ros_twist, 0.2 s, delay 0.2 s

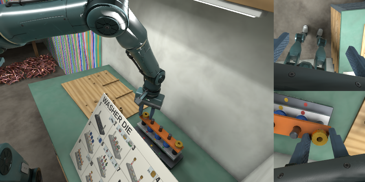R 12 -693 116, 0 0 -100, 66 75 0, 37. L 457 -15 438, 0 0 -100, 0 -100 0, 110. Base. Camera -429 -430 637, 72 -33 -62, -33 -94 12

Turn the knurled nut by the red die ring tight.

right_twist: {linear: {x: -0.004, y: 0.002, z: 0.000}, angular: {x: 0.00, y: 0.00, z: 1.86}}
right_gripper: {position: 0.037}
left_twist: {linear: {x: 0.000, y: 0.000, z: 0.000}, angular: {x: 0.00, y: 0.00, z: 0.00}}
left_gripper: {position: 0.110}
cmd_vel: {linear: {x: 0.000, y: 0.000}, angular: {z: 0.00}}
